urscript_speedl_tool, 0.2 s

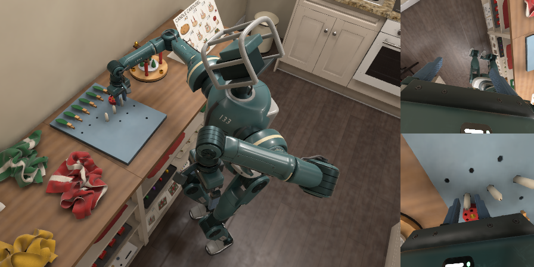R -307 1176 1126, 1 100 0, -57 1 -82, 34. L 68 783 436, 0 100 0, -43 0 90, 110. Base. Camera 1232, 6 78 62, 100 -8 0

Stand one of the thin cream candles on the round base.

speedl(in_tool([0.001, 0.001, 0.002, 0.00, 0.00, -0.02]), a=5) # right
rq_move(255) # right
speedl(in_tool([0.000, 0.000, 0.000, 0.00, 0.00, 0.00]), a=5) # left
rq_move(0) # left
set_base([0.000, 0.000, 0.00])
